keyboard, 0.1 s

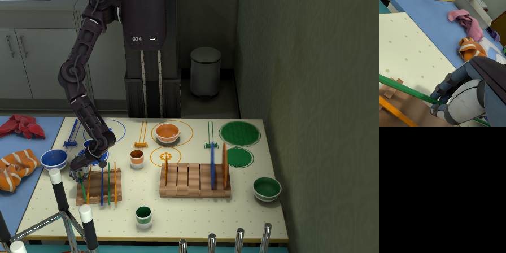R -404 1110 1117, -7 100 -1, -98 -7 -16, 4, tips 12 30 104, 20 44 106, 5 48 105, -8 35 51, -18 34 47. Base. Camera 1177, 0 61 79, 100 -1 0

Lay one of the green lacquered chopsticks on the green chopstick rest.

> d10 r5 w6 i1 q4 l2 x4
